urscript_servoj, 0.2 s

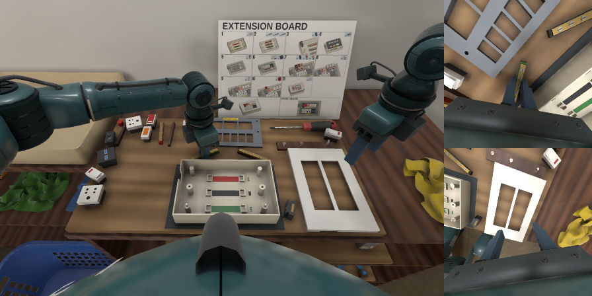R joints 88 67 -84 117 90 -94 20, 398 -294 162, 0 -1 -100, 49 -87 1, 60. L joints 80 17 -96 79 83 -79 -1, 498 49 34, -1 -1 -100, -90 -44 1, 11. Torso joints 380. Base. Head 0 49. Camera 107 0 505, 66 0 -75, 0 -100 0
servoj([1.5288, 1.1750, -1.4717, 2.0382, 1.5791, -1.6381, 0.3518]) # right
rq_move(116) # right
servoj([1.3990, 0.3036, -1.6812, 1.3759, 1.4499, -1.3791, -0.0191]) # left
rq_move(230) # left
set_torso([0.380])
set_base([0.000, 0.000, 0.0000])
set_head([-0.0037, 0.8510])

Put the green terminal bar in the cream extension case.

servoj([1.5280, 1.1756, -1.4721, 2.0389, 1.5783, -1.6370, 0.3518]) # right
servoj([1.4364, 0.3116, -1.6767, 1.3985, 1.4790, -1.4017, -0.0107]) # left
rq_move(255) # left
set_base([0.000, 0.000, -0.0002])
set_head([-0.0055, 0.8507])
